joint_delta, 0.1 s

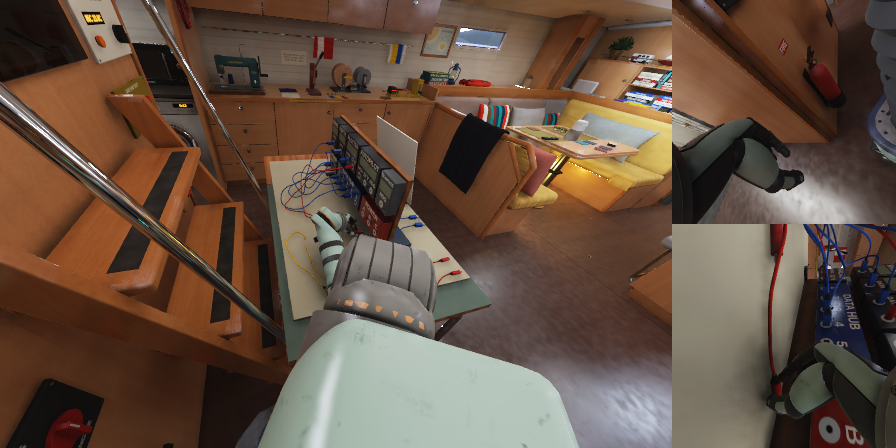R joints 6 13 60 97 -16 -90 32, 131 -698 843, -63 -23 -74, 23 -97 10, 11, tips 11 23 104, 13 56 105, 5 37 62. L joints -27 31 -23 75 5 3 16, 130 339 537, 0 0 -100, -99 17 0, 13, tips 13 -22 105, 13 -57 105, 5 -37 62. Torso joints 280. Base. Head -72 40. Camera 62 -79 1416, 17 -73 -66, -95 -30 8

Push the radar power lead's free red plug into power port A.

R496500500496501506502494t502504501i500495500m500500500 L498499501503500498499500t500500500i500500500m500500500 B500500500
